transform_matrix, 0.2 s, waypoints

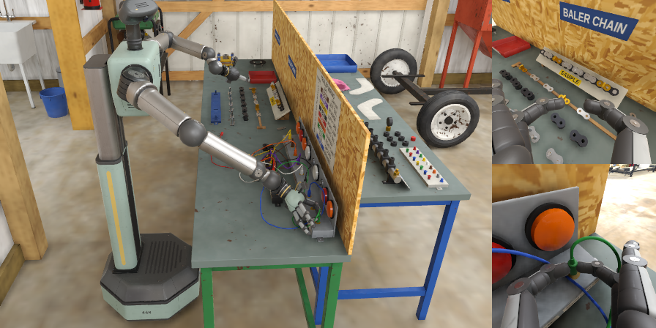R 778 -595 56, 73 -54 -42, -57 -82 6, 7, tips 0 -14 130, 23 84 143, 0 10 132, -23 78 145. L 561 516 227, 73 50 -47, 57 -82 1, 25, tips 0 23 129, 23 -102 129, 0 -20 131, -23 -103 129. Base. Camera 425 -1931 1057, 5 87 -49, 100 -5 0
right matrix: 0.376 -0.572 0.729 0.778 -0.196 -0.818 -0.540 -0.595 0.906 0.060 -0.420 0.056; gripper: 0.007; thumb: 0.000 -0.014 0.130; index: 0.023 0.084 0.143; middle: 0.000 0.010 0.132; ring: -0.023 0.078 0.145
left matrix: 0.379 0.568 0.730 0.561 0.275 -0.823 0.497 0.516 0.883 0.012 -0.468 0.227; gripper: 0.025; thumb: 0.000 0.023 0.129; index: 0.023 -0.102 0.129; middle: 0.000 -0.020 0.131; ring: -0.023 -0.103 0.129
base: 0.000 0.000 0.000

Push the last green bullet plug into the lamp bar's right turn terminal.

right matrix: 0.386 -0.572 0.724 0.777 -0.198 -0.818 -0.540 -0.594 0.901 0.065 -0.429 0.050; gripper: 0.000; thumb: 0.000 0.010 0.109; index: 0.023 0.088 0.140; middle: 0.000 -0.026 0.096; ring: -0.023 0.077 0.145
left matrix: 0.389 0.567 0.726 0.562 0.274 -0.824 0.496 0.516 0.880 0.006 -0.476 0.227; gripper: 0.026; middle: 0.000 -0.020 0.130
